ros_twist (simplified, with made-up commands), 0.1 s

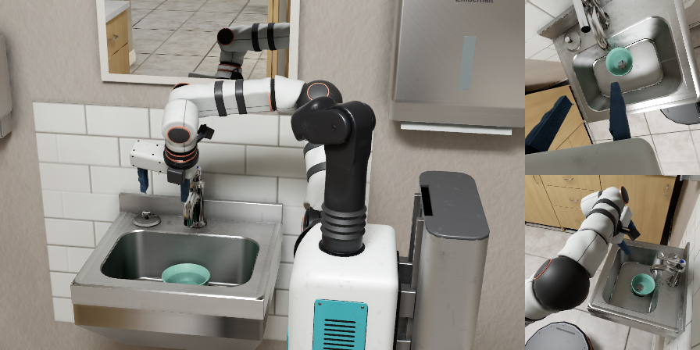R 389 -412 286, 10 -42 -90, -99 7 -14, 76. Camera 41 1059 967, 11 -91 -39, -99 -13 1

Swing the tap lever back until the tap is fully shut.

finished: true
